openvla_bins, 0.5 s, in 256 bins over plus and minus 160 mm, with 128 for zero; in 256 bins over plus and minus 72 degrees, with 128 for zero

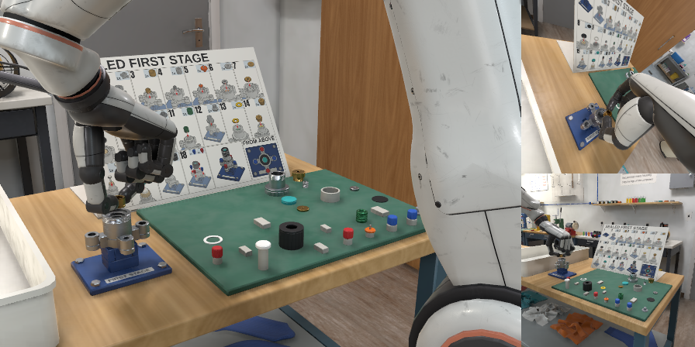R -197 48 803, 0 95 33, 39 -30 87, 4, tips 24 48 155, 26 84 157, 9 63 92, -14 59 82, -31 59 74. Base. Camera 406, 0 -95 -32

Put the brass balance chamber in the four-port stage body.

126 130 131 128 128 128 1 128 128 128 128 128 128 128 128 128 128 128 128 128 128 128 128 128 128
